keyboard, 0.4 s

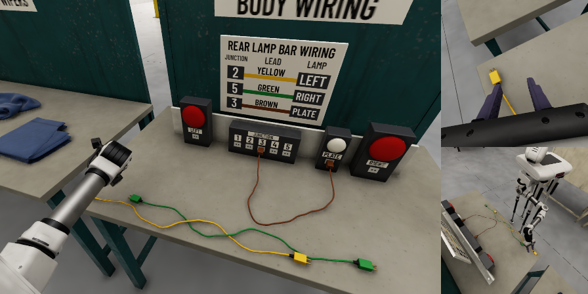R -391 535 500, -54 76 35, 54 0 84, 46. Base. Camera 604, 0 62 79, 100 0 0

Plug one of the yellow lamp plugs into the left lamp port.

> a50 f28 s14 q8
